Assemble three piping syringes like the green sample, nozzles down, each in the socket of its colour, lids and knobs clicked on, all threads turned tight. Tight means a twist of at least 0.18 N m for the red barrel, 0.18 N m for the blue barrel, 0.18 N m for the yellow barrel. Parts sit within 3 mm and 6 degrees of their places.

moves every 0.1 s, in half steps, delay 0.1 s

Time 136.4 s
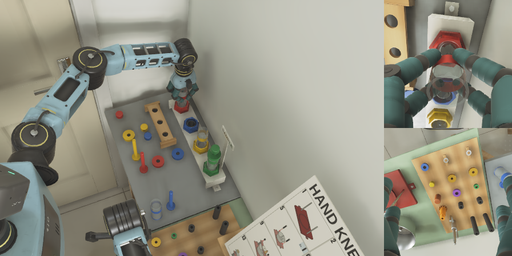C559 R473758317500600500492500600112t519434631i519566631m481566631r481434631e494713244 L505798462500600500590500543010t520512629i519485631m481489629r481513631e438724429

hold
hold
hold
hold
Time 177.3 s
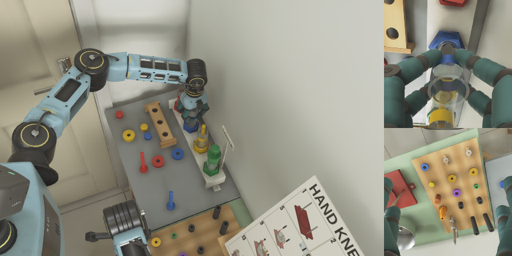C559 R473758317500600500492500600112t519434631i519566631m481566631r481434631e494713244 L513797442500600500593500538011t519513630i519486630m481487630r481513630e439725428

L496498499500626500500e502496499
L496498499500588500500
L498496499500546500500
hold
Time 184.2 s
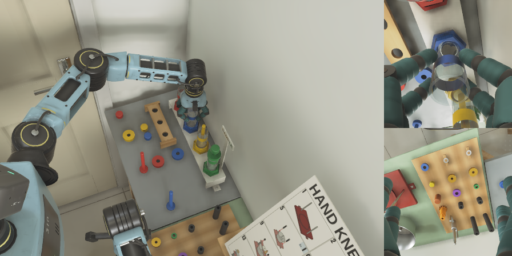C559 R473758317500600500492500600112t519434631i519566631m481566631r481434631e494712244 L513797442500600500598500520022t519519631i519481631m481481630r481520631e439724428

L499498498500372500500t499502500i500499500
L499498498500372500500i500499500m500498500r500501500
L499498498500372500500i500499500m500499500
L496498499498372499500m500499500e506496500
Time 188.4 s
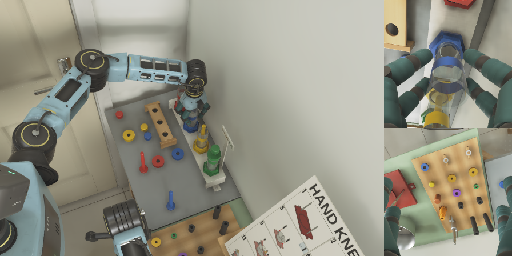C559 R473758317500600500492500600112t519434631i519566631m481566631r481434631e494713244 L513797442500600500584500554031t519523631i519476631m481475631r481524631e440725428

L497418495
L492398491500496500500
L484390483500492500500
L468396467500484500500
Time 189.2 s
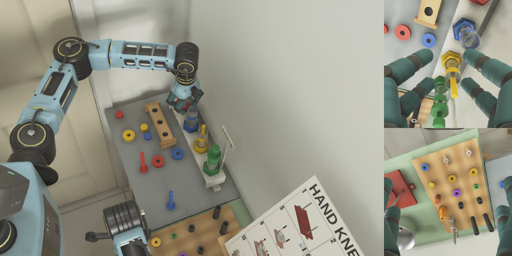C559 R473758317500600500492500600112t519434631i519566631m481566631r481434631e494713244 L504770432501600501572499570030t519523631i519477631m481477631r481524631e429718432

L413520409498426501500
L414530410496426501500
L416540410495430503500
L422552418495440503500
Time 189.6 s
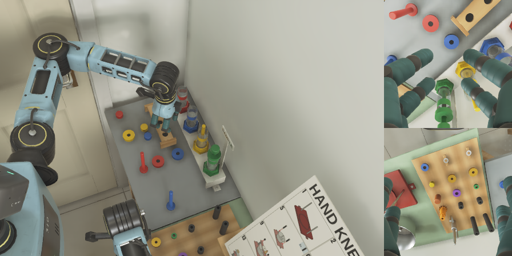C559 R473758317500600500492500600112t519434631i519566631m481566631r481434631e494713244 L490774417501600502535498594030t519523631i519477631m481477631r481524631e416716433

L430560427497450503500
L446564444498466501500
L460562459498478501500
L476552474
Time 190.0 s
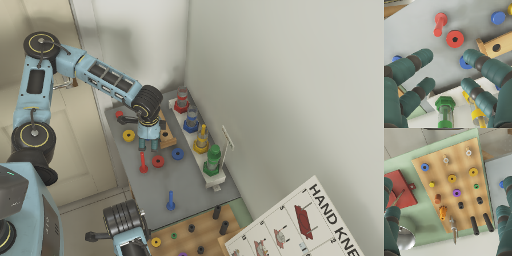C559 R473758317500600500492500600112t519434631i519566631m481566631r481434631e494713244 L479784406500600501508499600030t519523631i519477631m481477631r481524631e409715433

L486538485
L494522492500498500500
hold
hold
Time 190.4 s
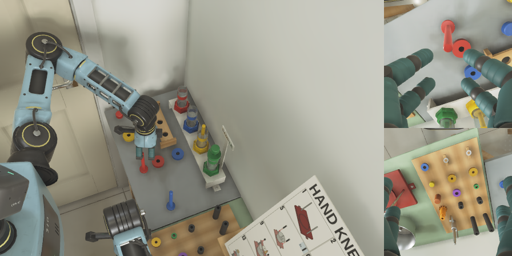C559 R473758317500600500492500600112t519434631i519566631m481566631r481434631e494713244 L477791403500600500505500600030t519523631i519477631m481477631r481524631e409715433

hold
L498516499t500496501i500504500m500505500r500495500
L498534499
L498546499t500496500i500504500m500505500r500495500
L496544499t500494500i500504500m500505500r500494500
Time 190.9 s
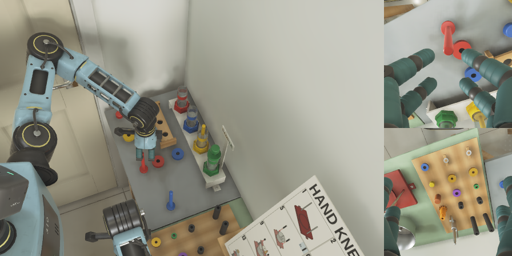C559 R473758317500600500492500600112t519434631i519566631m481566631r481434631e494713244 L477794403500600500505500600025t519521631i519479631m481480631r481520631e410716433

L496534499t500494500i500504500m500505500r500495500
L496524499t500495500i500504500m500505500r500495500
L499514498t500495500i500504500m500505500r500494500
L499506498t500495500i500504500m500505500r500495500
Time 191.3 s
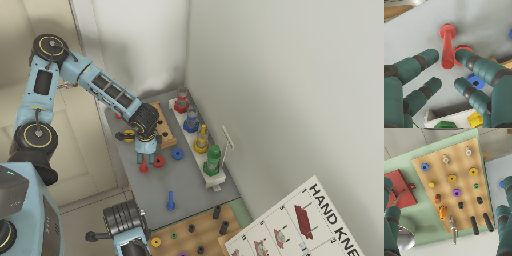C559 R473758317500600500492500600112t519434631i519566631m481566631r481434631e494713244 L477800403500600500505500600015t519514631i519484631m481486631r481515631e412717433

Lt500495500i500504500m500505500r500494500
Lt500499500i500499500m500505500r500494500
Lm500505500r500494500
Lt500498499i500502499m500501499r500499499
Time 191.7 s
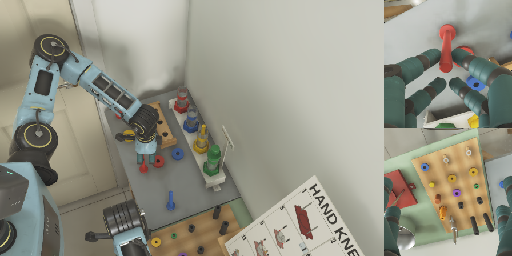C559 R473758317500600500492500600112t519434631i519566631m481566631r481434631e494713244 L477801403500600500505500600009t519511632i519485631m481491631r481508631e413717433

Lt500494498i500508498m500505498r500495497
Lt500492497i500513496m500509495r500490495
Lt500491496i500515494m500512494r500488494
hold
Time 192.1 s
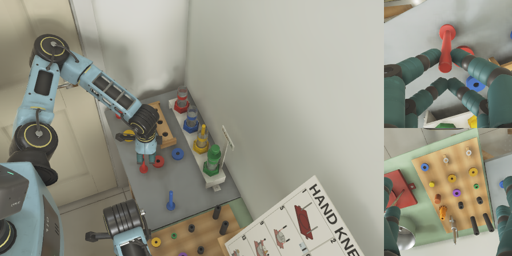C559 R473758317500600500492500600112t519434631i519566631m481566631r481434631e494713244 L477801403500600500505500600007t519509631i519486631m481494630r481506630e413717433

Lt500491496
L499496498
L499486498
L500472500
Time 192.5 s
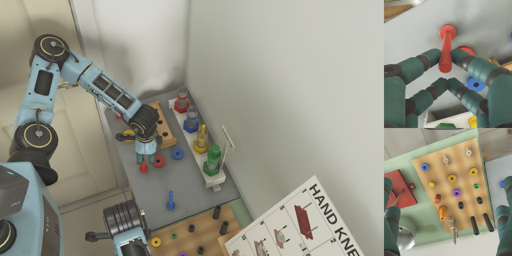C559 R473758317500600500492500600112t519434631i519566631m481566631r481434631e494713244 L477801403500600500505500600007t519509631i519486631m481494630r481505630e413717433

L503446505
L506422514
L514402529500502500500e479492500
L525394543e485496500
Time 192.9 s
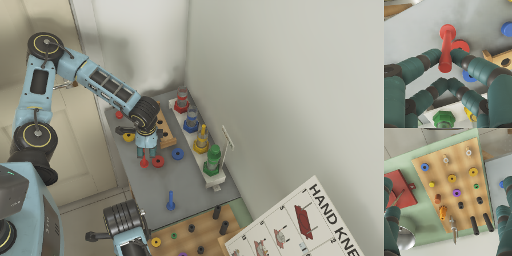C559 R473758317500600500492500600112t519434631i519566631m481566631r481434631e494713244 L478791405500600500505500600007t519509631i519486631m481494630r481505630e410715433

L534396560
L541404573499502502500
L546414583500504500500
L550424590500506500500
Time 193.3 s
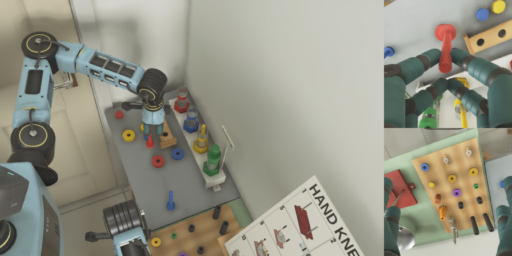C559 R473758317500600500492500600112t519434631i519566631m481566631r481434631e494713244 L484774416500600500506500600007t519509631i519486631m481494630r481505630e409715432

L552434597
L555444602502506501500
L558454605
L559464608502506499500e575504495
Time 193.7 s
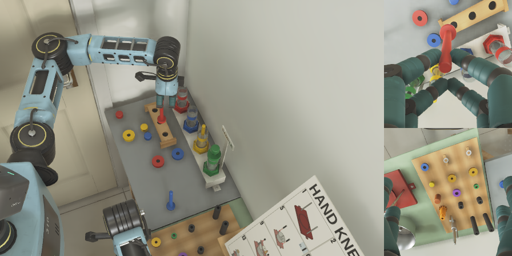C559 R473758317500600500492500600112t519434631i519566631m481566631r481434631e494713244 L493763434500600499509501600007t519509631i519486631m481494630r481505630e416715433

Re498498499 L559474608e580498491
L557484603504504499500
L550494590504504499500
L542504575
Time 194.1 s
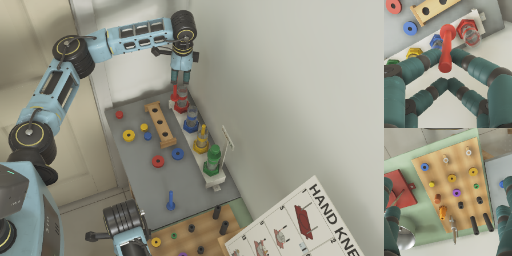C559 R473758317500600500492500600112t519434631i519566631m481566631r481434631e494712244 L504759452499600498512502599007t519509631i519486631m481494630r481505630e430716431

L528514552
L515520532
L506516516
hold
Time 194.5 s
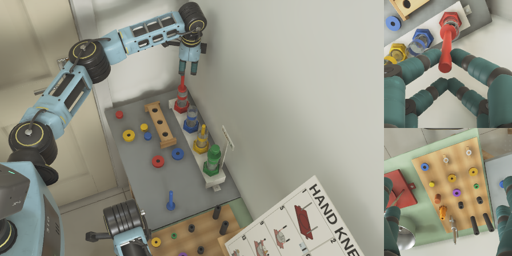C559 R473758317500600500492500600112t519434631i519566631m481566631r481434631e494712244 L509762461499600499513501599007t519509631i519486631m481494630r481505630e440716428

hold
L499498498502500499500
hold
hold
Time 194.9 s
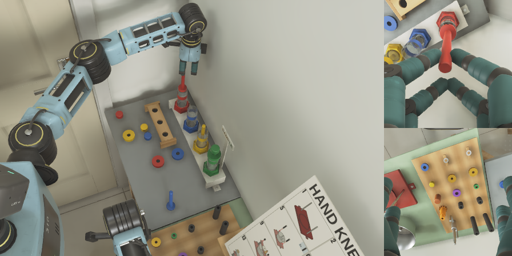C559 R473758317500600500492500600112t519434631i519566631m481566631r481434631e494712244 L509762462500600500513500599007t519509631i519486631m481494630r481505630e441716428

L499498498
L499500498
L499506498
L499512498
L499520498
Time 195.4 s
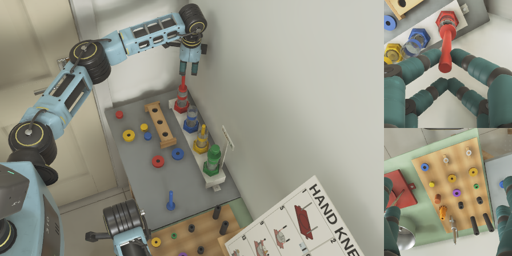C559 R473758317500600500492500600112t519434631i519566631m481566631r481434631e494712244 L509763462500600500513500599007t519509631i519486631m481494630r481505630e441716428

L497528497
L497544497
L497560497
L499574498
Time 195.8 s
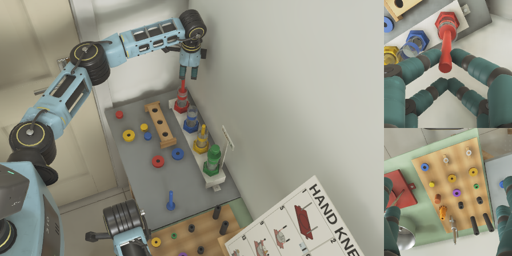C559 R473758317500600500492500600112t519434631i519566631m481566631r481434631e494712244 L509769462500600500513500599007t519509631i519486631m481494630r481505630e440718428

L499578498
L497566497
L497550497
L497532497
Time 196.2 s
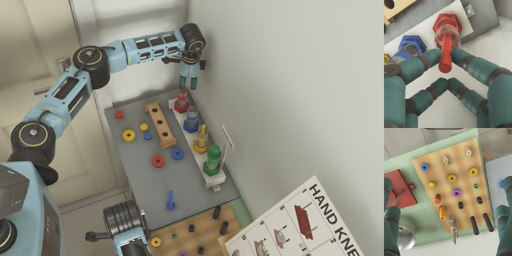C559 R473758317500600500492500600112t519434631i519566631m481566631r481434631e494712244 L510782462500600500513500599007t519509631i519486631m481494630r481505630e441722428

L497520497
hold
hold
hold
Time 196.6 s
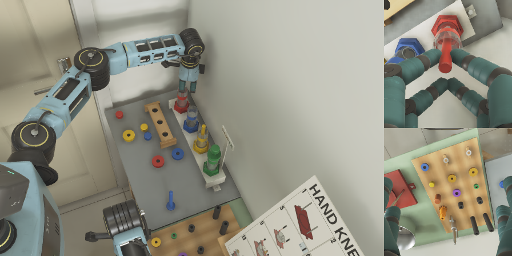C559 R473758317500600500492500600112t519434631i519566631m481566631r481434631e494712244 L509786462500600500513500599006t519509631i519486631m481494630r481505630e441723428

L498498499500502500500t500496499i500507498m500505498r500495498
Lt500499500i500501500m500501500r500501500
L499498498t500502500i500498500m500498500r500502500
Lt500504500i500496500m500496500r500504500
Lt500511499i500490499m500488500r500512500
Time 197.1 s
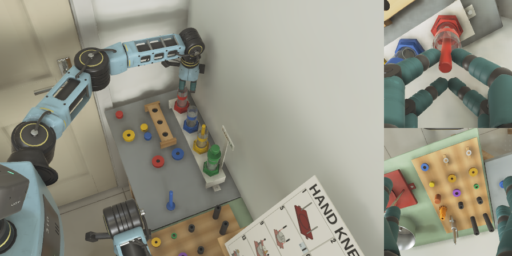C559 R473758317500600500492500600112t519434631i519566631m481566631r481434631e494712244 L510786462500600500514500599010t519511631i519485631m481492631r481508631e441723428

L497496497t500511499i500489499m500487500r500513500
L497482497t500507500i500495500
L497466497i500501500m500494500r500506500
L497440491
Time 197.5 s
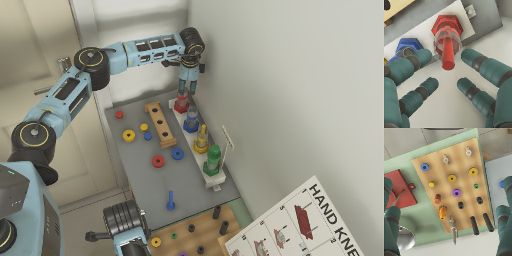C559 R473758317500600500492500600112t519434631i519566631m481566631r481434631e494712244 L510785462500600500514500599029t519521631i519476631m481480631r481520631e441723428

L496422478500498500500
L492428443500496500500
L490446409500494500500
L485470383500492500500
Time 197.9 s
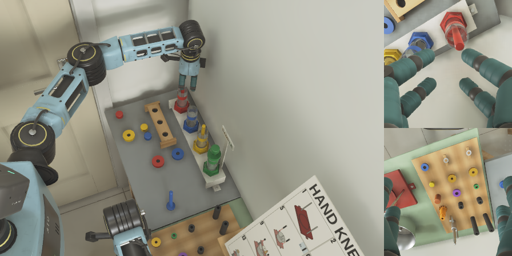C559 R473758317500600500492500600112t519434631i519566631m481566631r481434631e494712244 L509773457500600501512499599027t519522631i519479631m481478631r481521631e438720429

L484488372498490501500
L483498368498490501500
L485500368498490501500
L485502368496488501500
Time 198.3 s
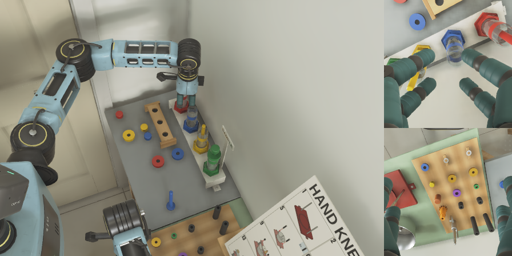C559 R473758317500600500492500600112t519434631i519566631m481566631r481434631e494712244 L507771435500600502507498600027t519521631i519479631m481478631r481521631e431719431

L486502366496488501500
L484506366496486501500
L484508366498488501500e522502496
L483514368498488501500e531500493
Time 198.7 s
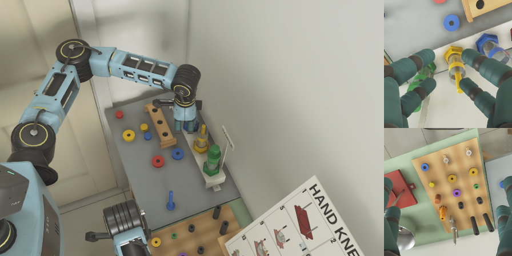C559 R473758317500600500492500600112t519434631i519566631m481566631r481434631e494712244 L505771413500600501499499600027t519521631i519479631m481478631r481521631e430719431

L485516368498488501500e539506489
L485524368498488501500
L485530370498490501500
L485540376498492499500
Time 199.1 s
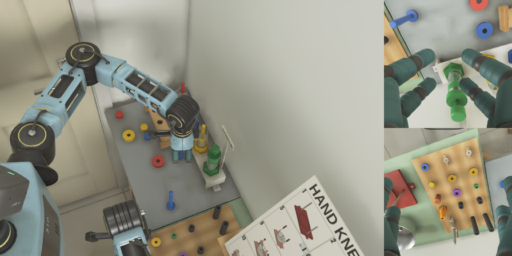C559 R473758317500600500492500600112t519434631i519566631m481566631r481434631e494712244 L503775390500600501492499600027t519521631i519479631m481478631r481521631e436720430

L485548389498494499500
L489556417
L491560445498496499500
L494554471498498499500
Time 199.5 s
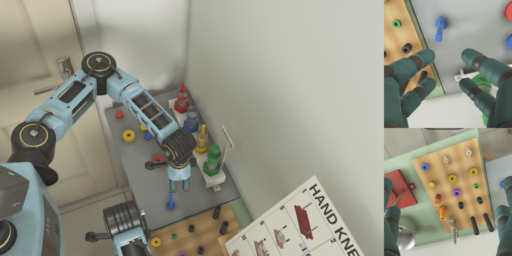C559 R473758317500600500492500600112t519434631i519566631m481566631r481434631e494712244 L501784373500600501488499599027t519521631i519479631m481478631r481521631e445724426

L495544488
L497526495
hold
hold
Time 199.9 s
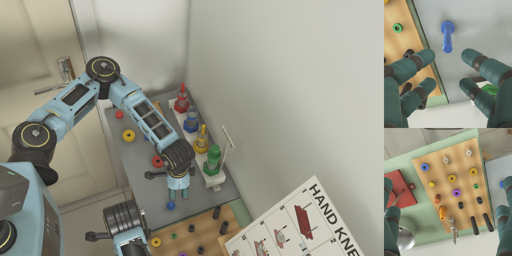C559 R473758317500600500492500600112t519434631i519566631m481566631r481434631e494712244 L501791371500600501487499599027t519521631i519479631m481478631r481521631e447728424

hold
L499518498t500495500i500504500m500504500r500496500
L499536498
L499546498t500495500i500504500r500496500
